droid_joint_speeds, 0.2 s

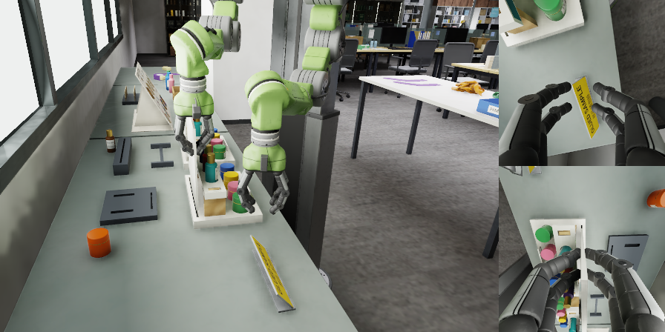R joints -40 18 66 11 43 -128 116, 474 122 215, -6 -10 -99, 86 -51 0, 0, tips 19 -6 147, 18 9 147, -18 9 147, -18 -7 146. L joints 20 -18 57 65 47 -131 -21, 445 334 128, 0 0 -100, -67 74 1, 32, tips 19 24 147, 18 -24 147, -18 -24 147, -18 24 147. Torso joints 824. Base. Camera 991 823 536, -66 -64 -39, -71 71 3

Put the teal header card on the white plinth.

[-0.03, 0.05, -0.09, 0.00, -0.03, 0.05, 0.00, 1.00, 0.000, 0.000, 0.000, 0.000, 0.000, 0.000, 0.000, 0.000, 0.000, 0.000, 0.000, 0.000, 0.01, 0.00, 0.00, 0.00, 0.00, 0.00, -0.01, 0.75, 0.000, 0.000, 0.000, 0.000, 0.000, 0.000, 0.000, 0.000, 0.000, 0.000, 0.000, 0.000, 0.000, 0.000, 0.000, 0.00]
